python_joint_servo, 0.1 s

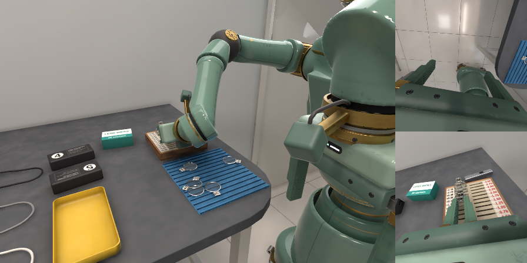R joints 122 1 -130 74 139 -144 23, 616 -206 54, 13 -89 -44, -99 -14 0, 13. L joints 133 54 -101 103 145 -117 88, 532 282 136, 0 0 -100, 0 -100 0, 110. Torso joints 155. Camera 752 435 358, -30 -86 -42, -94 33 -1
right.servo_j([2.130, 0.016, -2.275, 1.288, 2.418, -2.515, 0.394])
right.gripper.move(0.013)
left.servo_j([2.316, 0.944, -1.769, 1.806, 2.532, -2.042, 1.534])
left.gripper.move(0.110)
torso.move(0.155)

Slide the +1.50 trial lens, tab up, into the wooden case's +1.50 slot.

right.servo_j([2.130, 0.015, -2.275, 1.289, 2.420, -2.514, 0.395])
right.gripper.move(0.028)
